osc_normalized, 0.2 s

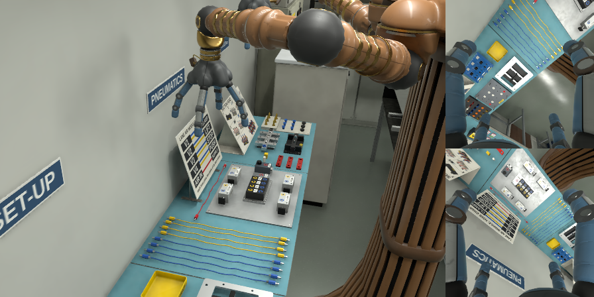R 569 -221 729, 1 0 -100, 0 100 0, 195, tips 0 -110 179, 109 0 179, 0 109 179, -109 0 179. L 587 325 599, 0 0 -100, 0 -100 0, 195, tips 0 110 179, 110 0 179, 0 -110 179, -110 0 179. Base. Camera 254 1446 1071, 22 -87 -44, -97 -26 2

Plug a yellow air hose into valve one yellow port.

[0.064, 0.004, -0.023, -0.002, 0.011, 0.000, -1.00, 0.000, 0.000, 0.000, 0.000, 0.000, 0.000, 0.000, 0.000, 0.000, 0.000, 0.000, 0.000, 0.058, 0.003, -0.025, -0.002, 0.011, 0.000, -1.00, 0.000, 0.000, 0.000, 0.000, 0.000, 0.000, 0.000, 0.000, 0.000, 0.000, 0.000, 0.000, 0.013, 0.000, 0.001]
